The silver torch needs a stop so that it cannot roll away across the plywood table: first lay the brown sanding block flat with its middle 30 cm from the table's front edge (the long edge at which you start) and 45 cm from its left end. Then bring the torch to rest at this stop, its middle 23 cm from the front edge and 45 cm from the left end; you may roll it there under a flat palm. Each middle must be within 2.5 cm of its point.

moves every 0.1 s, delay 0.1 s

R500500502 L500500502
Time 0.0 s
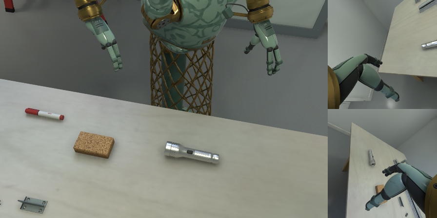C553 R461636400500600500554500416080t513490603i518589604m503590605e496574419 L567636396500600500446500584081t513510603i518411604m503411605e591584458

R500497502 L500498502
R500492502e500493499 L501492502e499493498
R501485502e500484498 L501485502e500485498
R501478502e500480498 L500478502e499480498
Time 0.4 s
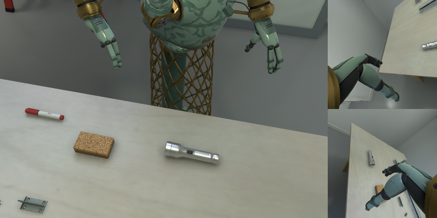C553 R461633400500600500554500416080t513490603i518589604m503590605e496573419 L567634396500600500446500584081t513510603i518411604m503411605e591582459

R500473501e502479500 L500474502e498479499
R500476501e501480499 L501476502e499480499
R501479502e500481498 L501479502e499481498
R500481502e500481498 L500481501e499481498
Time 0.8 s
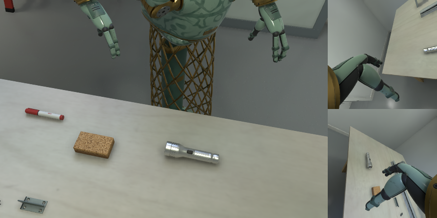C553 R461622400500600500554500416080t513490603i518589604m503590605e496564420 L567623396500600500446500584081t513510603i518411604m503411605e591573459

R500481502e499481499 L500480501e499481498
R500481502e500481499 L500481502e500481498
R501481502e500481498 L500481502e500481498
R501481502e500480498 L501482502e500481498
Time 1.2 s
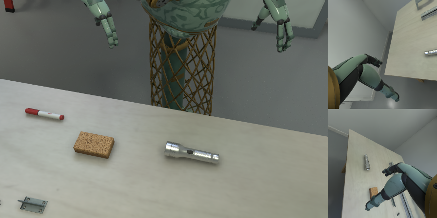C553 R461614400500600500554500416080t513490603i518589604m503590605e496555420 L566614396500600500446500584081t513510603i518411604m503411605e591564459

R500485502e498480497 L501486502e500482497
R500492502e498488497 L501493502e499489497
L500498502e499498498
hold
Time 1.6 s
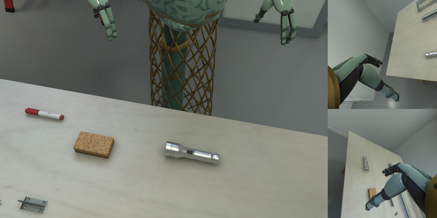C553 R461609400500600500554500416080t513490603i518589604m503590605e496547419 L567610396500600500446500584081t513510603i518411604m503411605e591557458

hold
hold
R498510496499503500500t500501501i500499501m500498500e497506485
R495521488497507500500t500503501i500498501m500499500e493510477
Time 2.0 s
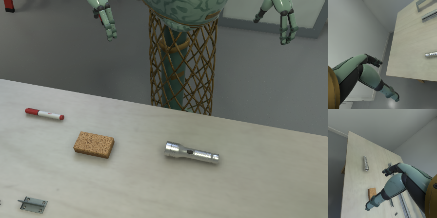C553 R461609400500600500554500416080t513490603i518589604m503590605e496547419 L567609396500600500446500584081t513510603i518411604m503411605e591557458

R492531481496511499500t500513503i500492502m500495500
R490539477496514499500t500502501i500498501m500497500
R489542475495515500500
R489542475495515500500
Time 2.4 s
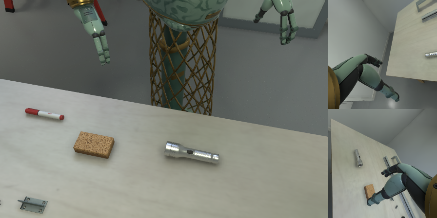C553 R457624390501600494538494408076t513496605i518584606m503586605e490552410 L566609396500600500446500584081t513510603i518411604m503411605e591557458

R490543475495515500500
R490543475495515500500
R490543475495516500500
R490542474494516500500
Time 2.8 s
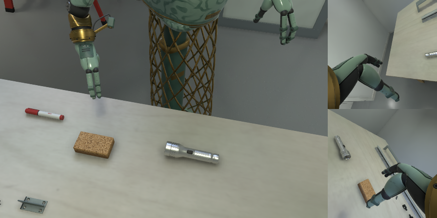C553 R452644378500599488516488402079t513493604i518585606m503586605e480560403 L566609396500600500446500584081t513510603i518411604m503411605e591557459

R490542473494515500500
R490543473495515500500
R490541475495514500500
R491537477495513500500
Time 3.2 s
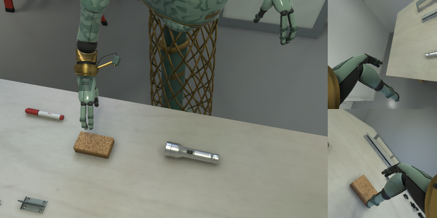C553 R448663365497598481493481402079t513493604i518585606m503586605e469573397 L566609396500600500446500584081t513510603i518411604m503411605e591557459

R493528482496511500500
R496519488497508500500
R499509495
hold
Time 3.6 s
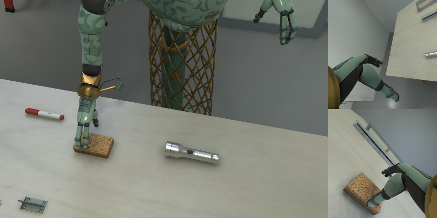C553 R445675357494597477479476405079t513493604i518585606m503586605e463585395 L566609396500600500446500584081t513510603i518411604m503411605e592557459

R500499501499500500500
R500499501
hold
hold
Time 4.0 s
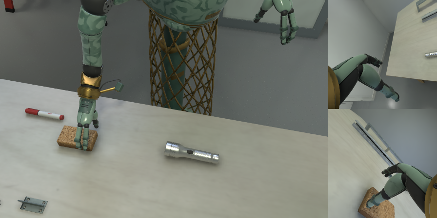C553 R445675357494597476479475405079t513493604i518585606m503586605e462586395 L567609396500600500446500584081t513510603i518411604m503411605e591557459

hold
R490499506500499500500
R478499511
R469499515500499500500
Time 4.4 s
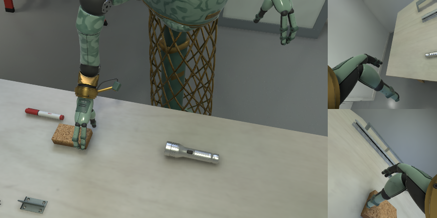C553 R442675358495597476480476405079t513493604i518585606m503586605e461586396 L567609396500600500446500584081t513510603i518411604m503411605e591557459

R464499516500498500500
R469499514500498500500
R479499511
R491499506
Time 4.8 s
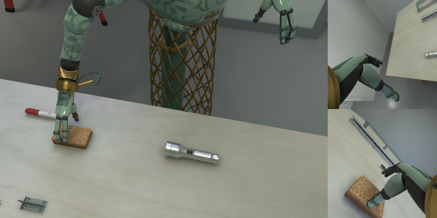C553 R428675364496597476482476405079t513493604i518585606m503586605e456590399 L566609396500600500447500584081t513510603i518411604m503411605e591557459

R499499503
hold
hold
hold
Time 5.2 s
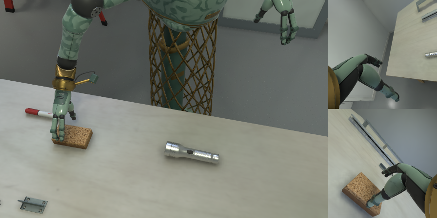C553 R426675365495597476482476405079t513493604i518585606m503586605e455591400 L567609396500600500446500584081t513510603i518411604m503411605e592557459

hold
hold
R500499503
hold
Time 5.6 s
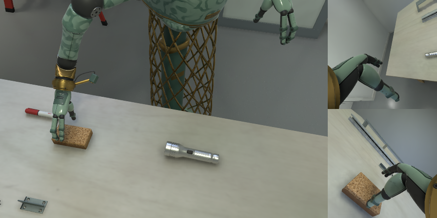C553 R426675365495597476482476405079t513493604i518585606m503586605e455591400 L566609396500600500446500584081t513510603i518411604m503411605e591557459

hold
hold
R501507501t500502501m500499500
R501515501t500508502i500496501m500497500
R500519502t500503501i500499500m500499500
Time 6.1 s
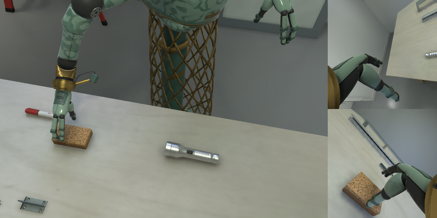C553 R426676365495597476482476405079t513494604i518585606m503585605e455592400 L567609396500600500446500584081t513510603i518411604m503411605e592557459

R500520502t500508501i500496501m500497500
R501518502t500513501i500492501m500495500
R502514502t500497499i500501500m500499500
R502507502t500492498i500504499m500502500
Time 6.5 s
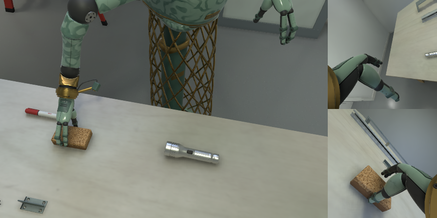C553 R426685365495597476482476405065t513503606i518580607m503582605e450598404 L566609396500600500446500584081t513510603i518411604m503411605e592557459

Rt500489498i500504498
Ri500501499
Rt500501499i500501499m500496500
Rt500511500i500494499m500488500
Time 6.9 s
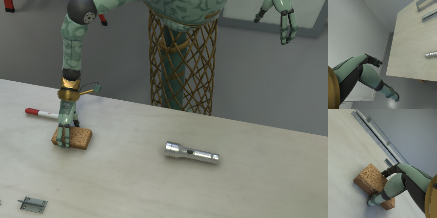C553 R426687365495597476482476405075t512495605i518581607m503583605e449600405 L567609396500600500446500584081t513510603i518411604m503411605e592557459

Rt500512500i500496499
Rt500503500i500504499m500499500
Rt500511501i500499501m500498500
Rt501523499i500489501m500493499
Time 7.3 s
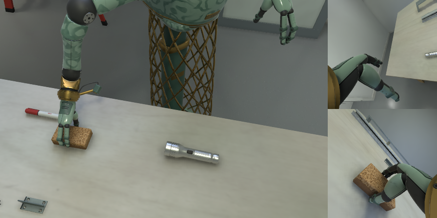C553 R426687365495597476482476405063t513502604i518579606m503576605e449600405 L566609396500600500446500584081t513510603i518411604m503411605e591557459

R501497501t502529497i499481501m500489499
R500489502
R500480502t501529495i500484499m500487498
R501478501
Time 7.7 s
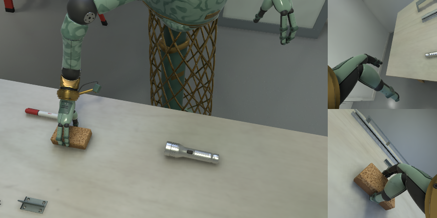C553 R426685365495597476482476405058t513505605i517576607m503576605e450599404 L566609396500600500446500584081t513510603i518411604m503411605e592557459

R501480502
R501487502i500487500
hold
hold
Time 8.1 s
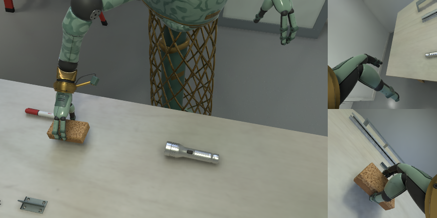C553 R426677365495597476482476405057t513505605i518575606m503575605e455593400 L567609396500600500446500584081t513510603i518411604m503411605e592557459

hold
R511500496
R524500489
R535500483500501500500
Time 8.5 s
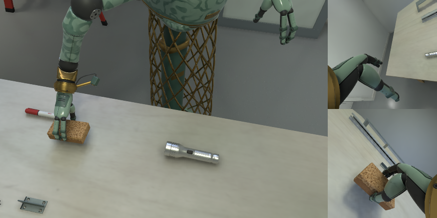C553 R428677364495597476482476405057t513505605i518575606m503575605e455592400 L566609396500600500446500584081t513510603i518411604m503411605e591557459

R543500479e508492495
R546500476e509495494
R546500475499500499500e513500490
R546500476
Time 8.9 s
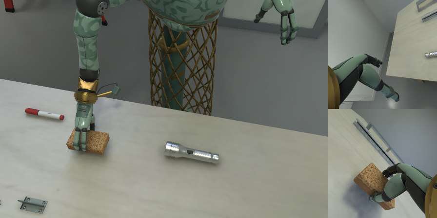C553 R445677354495597476481476405057t513505605i518575606m503575605e460589396 L567609396500600500446500584081t513510603i518411604m503411605e592557459

R545499476
R546500476
R547500477500500500500
R546500477
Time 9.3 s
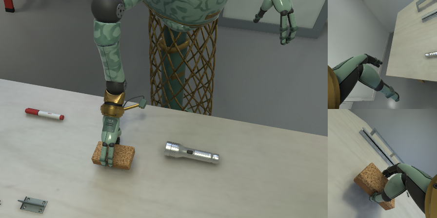C553 R466678343495597476480475405057t513505605i518575606m503575605e470589390 L566609396500600500446500584081t513510603i518411604m503411605e591556459

R546500476
R546500476499501499500
R545500476
R542500478
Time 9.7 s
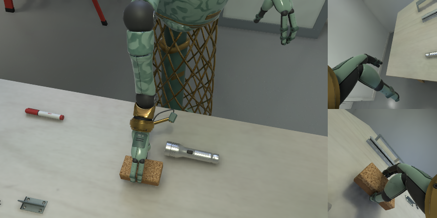C553 R486678331495597476479475405057t513505605i518575606m503575605e488591385 L567609396500600500446500584081t513510603i518411604m503411605e591556459

R538502481500500500500
R528508486
R518513492
R510515497
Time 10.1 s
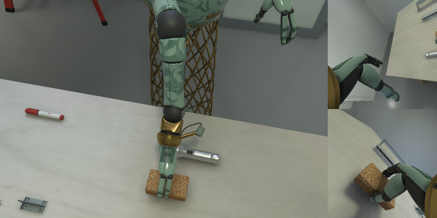C553 R503681322495597476479476405057t513505605i518575606m503575605e504598385 L567609396500600500446500584081t513510603i518411604m503411605e591556459

R504514500t500522497i500490500m501491499
R501508501t500507500i500496500m500497500
Rt500499500i500501500m500501500
Rt500498500i500502500m500502500
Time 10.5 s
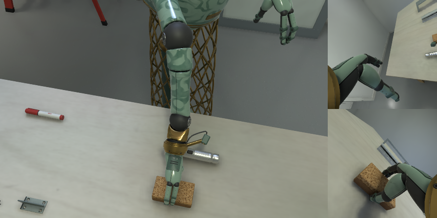C553 R506686320495597476479476405059t512504605i518576606m504576605e507605385 L566609396500600500446500584081t513510603i518411604m503411605e591556459

R499500503t500498500i500503501m500503500
Rt500497500i500503501m500504500
Rt501493500i500505499m500504500
Rt501492499i500506498
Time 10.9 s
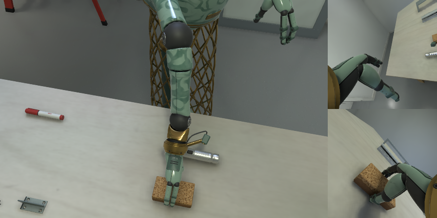C553 R506686320495597476479476405064t512503605i518580607m503579605e507605385 L567609396500600500446500584081t513510603i518411604m503411605e591556459

Rt501492499
Rt501492499
Rt500493499i500502499
Rt500494499i500501499
Ri500502499
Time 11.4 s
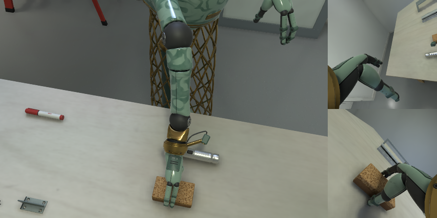C553 R506686320495597476479476405073t513496605i518582606m503582605e507605385 L566609396500600500446500584081t513510603i518411604m503411605e591556459

hold
R499500503t500495499i500503498m500502500
R499492503
R499481503t500499500i500505499m500498501
R502471510500500500500t500513501i500497499m500494501
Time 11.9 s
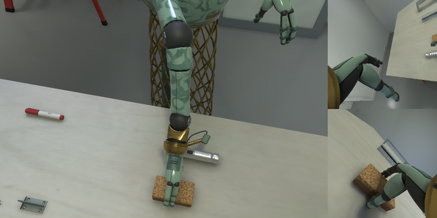C553 R506685320495597476479476405078t513491604i518581607m503583605e507604385 L567609396500600500446500584081t513510603i518411604m503411605e591556459

R506467521502500500500t500515501i500494499m500495500
R511476534504501501500i500493499m500496500
R516491544506501502500t500503500i500500499m500495500
R518500546507501502500t500501500i500498500m500495500
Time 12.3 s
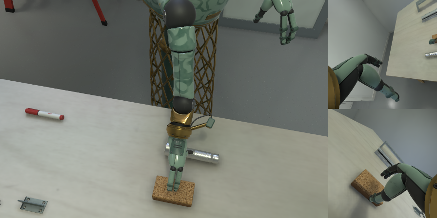C553 R509674328495598479479479405059t513505605i517575606m503578605e509588387 L566609396500600500446500584081t513510603i518411604m503411605e591556459

R517503544507500501500t500504500m500499500
R513504537506500501500t500499500i501500500m500499500
R509503526504500501500t500503500i500499500m500498500
R505502515t500511499i500493500m500495499
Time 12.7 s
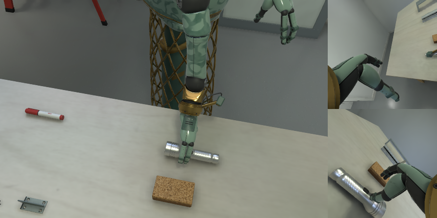C553 R516674346493599488479487403055t513507605i518574606m503574605e515583391 L567609396500600500446500584081t513510603i518411604m503411605e591556459

R501500507501500500500t500500499i500498500m500499500
Rt500497500
hold
Rt500501500i500500499m500498500
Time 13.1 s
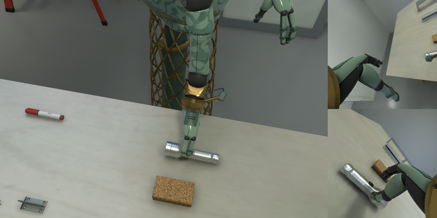C553 R517675350492599490479489403050t513509604i518571606m503572605e517582392 L566609396500600500446500584081t513510603i518411604m503411605e591556459

R501505502t500505500i500499500m500499500
R501512501t500501500
R500516501t500505500i500496500m500498500
R500518501t501513498i500490499m500494499
